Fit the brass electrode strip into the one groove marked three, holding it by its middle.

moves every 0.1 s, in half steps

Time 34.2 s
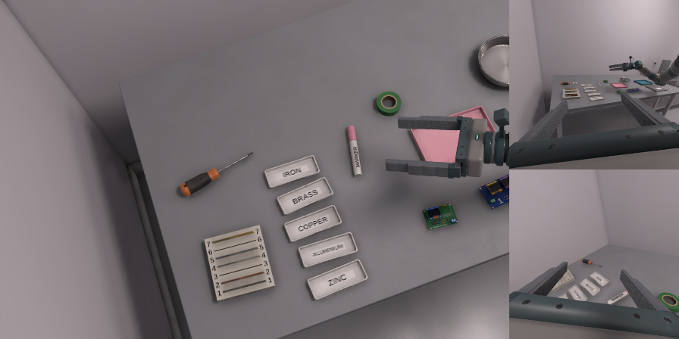C566 R547769377406525523531538587128e689784367 L497758208508519598597475497128e554793108

R502498499 L502498499
hold
R498496501499500503500
R495492504500502504500
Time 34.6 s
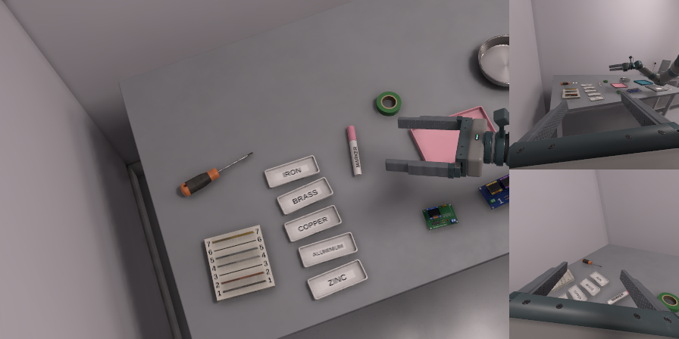C566 R547769377406525523531538587128e688784367 L497758208508519598597475497128e554793108

R489488510497502508500e489508501
R482484513497504512500e483508502
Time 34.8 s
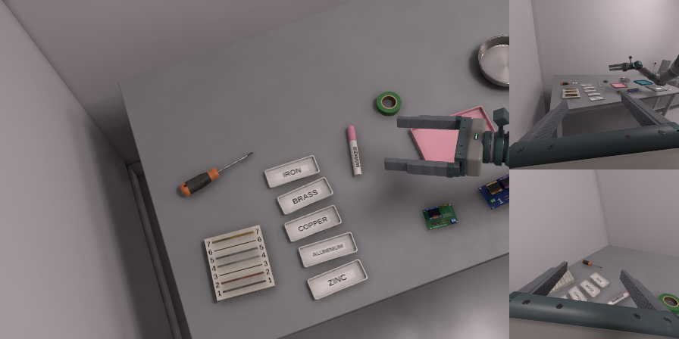C566 R546768378406524523531539587128e688785367 L497758208508519598597475497128e553793108

R475480517496504515500e479510503
R469476519496504520500e471516501
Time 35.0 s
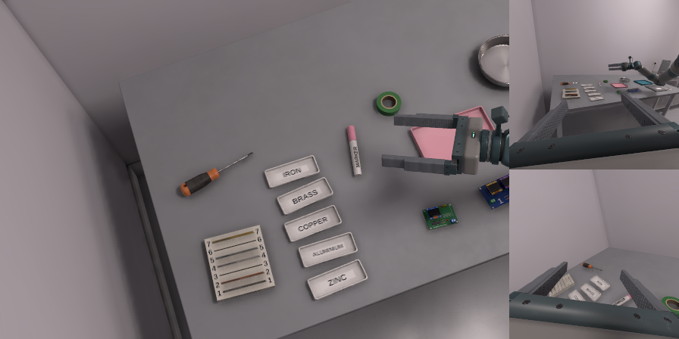C566 R544767379405521524531541586128e687786367 L497758208508519598597475497128e553793108

R463470520493504523500e467520501
R459466520493504526500e461524501
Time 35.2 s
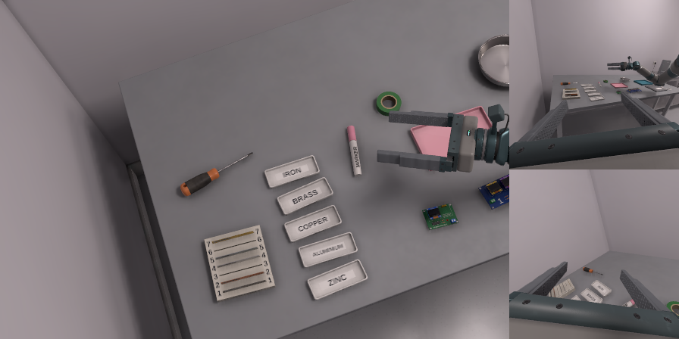C566 R542766380405517525530542586128e684787367 L497758208508519598597475497128e553793108

R452460521494504529500e454524502
R446456517493502532500e447526501
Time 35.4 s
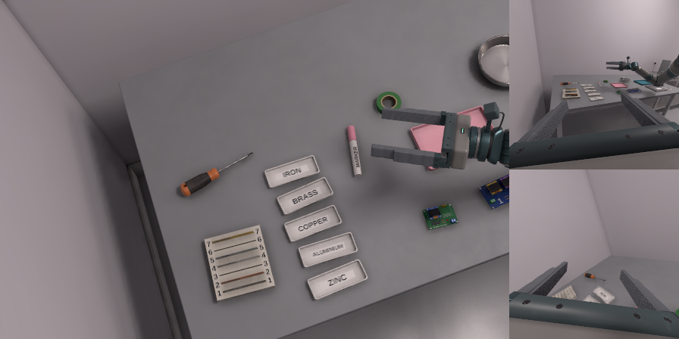C566 R539763382404511525528546584128e681789367 L497758208508519598597475497128e553793108

R440454514494500534500e441526502
R436452505495496536500e434528501
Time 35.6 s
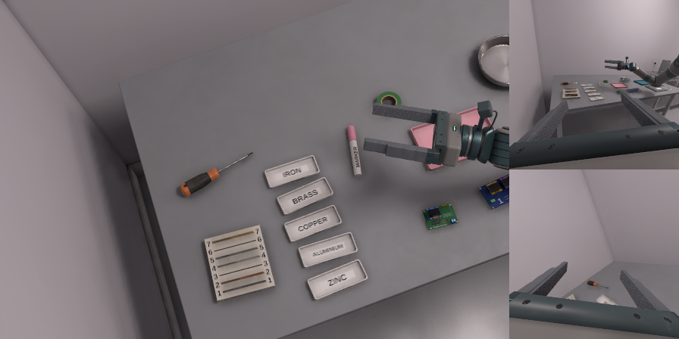C566 R533759384403501526523551583128e677790368 L497758208508519598597475497128e554793108

R431450496495492536500e428526502
R426448485496488538500e421526503
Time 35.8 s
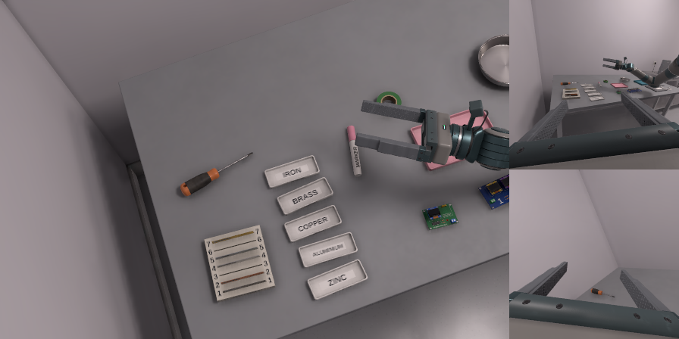C566 R528756384403493525517554583128e672793368 L497758208508519598597475497128e554793108

R420448472498484537500e415522504
R415450457500480536500e409518504
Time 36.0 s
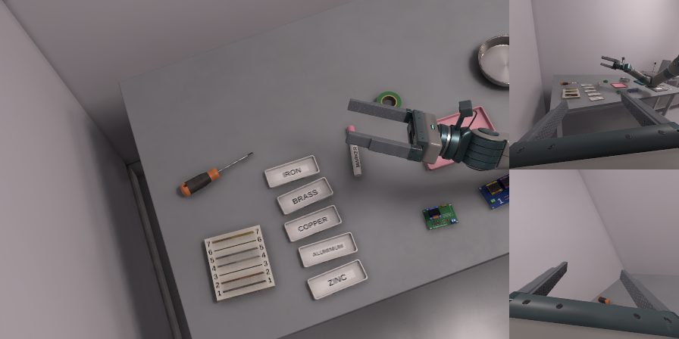C566 R522752383404483522509556583128e666794368 L497758208508519598597475497128e554793108

R409452442502474532500e402514505
R406454426505468529500e398508505
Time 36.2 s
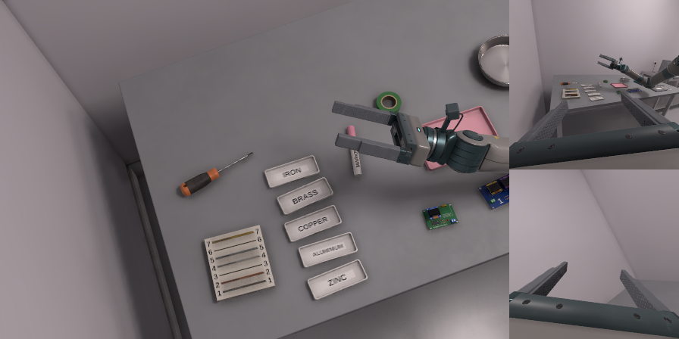C566 R515748379405475516499556583128e659796368 L497758208508519598597475497128e554793108

R404460407508464525500e393502505
R402466390510458520500
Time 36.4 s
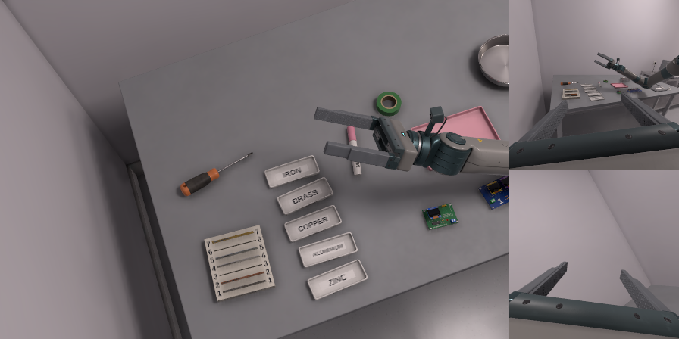C566 R508745373406467507488554583128e651796369 L497758208508520598597475497128e554793108

R400476373514454515500
R401488361517450507500e384480508
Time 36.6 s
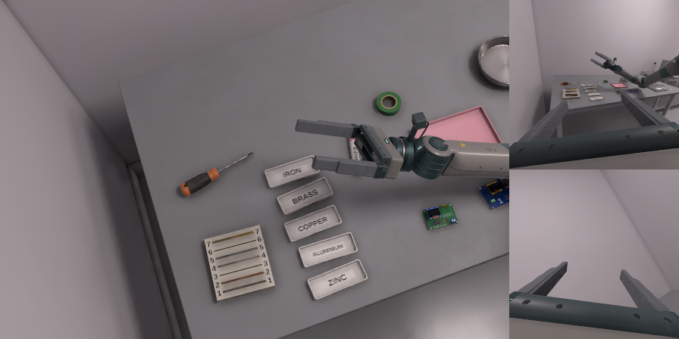C566 R500743364407463496476551583128e642796369 L497758208508519598597475497128e554793108

R403500351521448501500e382474509
R406516343524448495500e383464510
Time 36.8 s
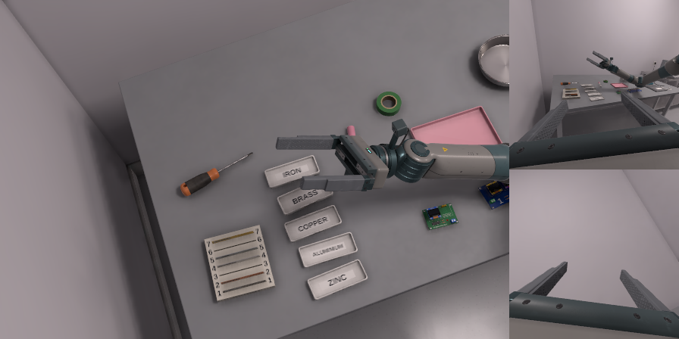C566 R492742354410461482464546581128e634795369 L497758208508519598597475497128e554793108

R410532342529446486500e385456509
R415548343532448480500e384448508
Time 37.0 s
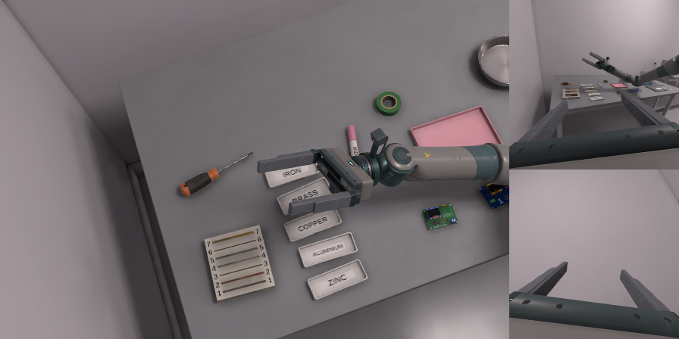C566 R484744341412465467454541579128e625793369 L497758208508519598597475497128e554793108

R421564352535450472500e387440506
R428580361539454466500e390432507
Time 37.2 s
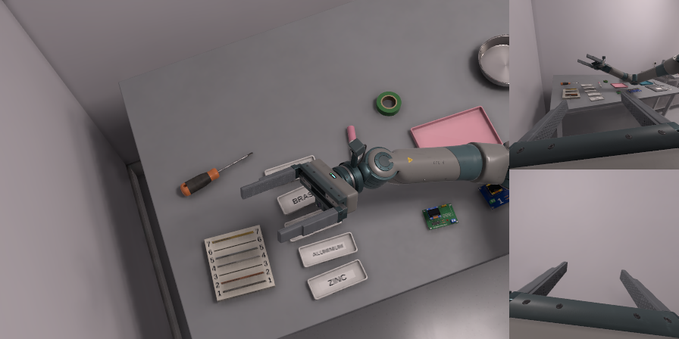C566 R479747333415470456448538576128e616789370 L497758208508519598597475497128e554793108

R435592380542460459500e393428505
R441602402545466456500e399424502
